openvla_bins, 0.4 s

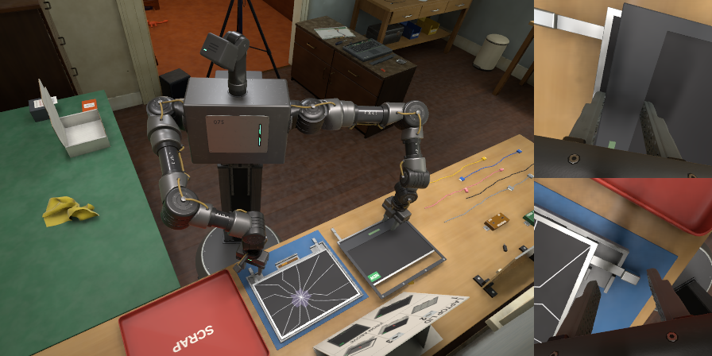R -57 344 1272, -5 68 73, -93 -30 22, 54. L 531 197 1457, -4 69 73, 48 65 -59, 41. Base. Camera 1210, 4 -68 -73

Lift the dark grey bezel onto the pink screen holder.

128 128 128 128 128 128 126 128 128 128 128 128 129 142 128 128 128
